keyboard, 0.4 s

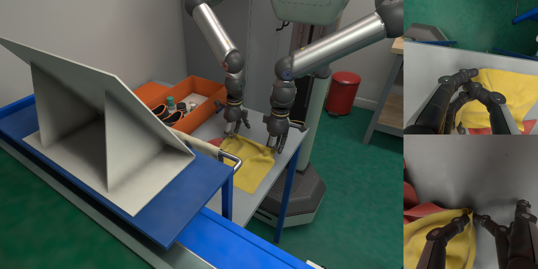R 94 688 883, -1 100 0, 62 1 79, 0, tips 0 -10 143, 23 89 140, 0 8 144, -23 85 143. L 232 662 758, -1 100 1, -53 0 -85, 0, tips 0 -4 141, 23 5 144, 0 -17 152, -23 5 144. Base. Camera 711, -3 61 79, 100 5 0

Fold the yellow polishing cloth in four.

R> a1 r14 x1 thumb 0 1 -1
